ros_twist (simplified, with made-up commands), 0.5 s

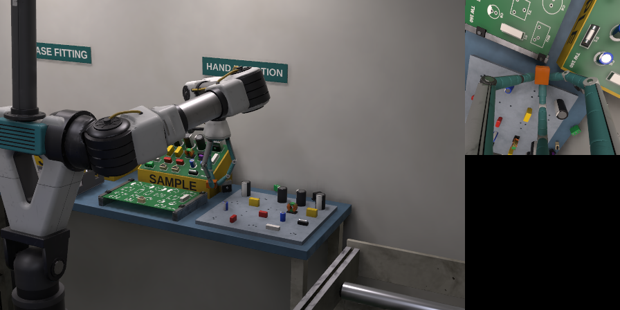R 677 -120 868, 0 1 -100, 99 -13 -1, 18, tips 0 -21 199, 16 9 199, -6 4 196. Base. Camera -1131 -1103 1604, 85 43 -30, 46 -89 0

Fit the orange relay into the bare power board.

twist: {linear: {x: -0.041, y: 0.114, z: 0.033}, angular: {x: 0.02, y: -0.05, z: 1.65}}
gripper: {position: 0.002}
thumb: {thumb_x: 0.000, thumb_y: 0.014, thumb_z: -0.005}
index: {index_x: -0.012, index_y: -0.011, index_z: -0.008}
middle: {middle_x: 0.010, middle_y: -0.008, middle_z: -0.005}
cmd_vel: {linear: {x: 0.000, y: 0.000}, angular: {z: 0.000}}
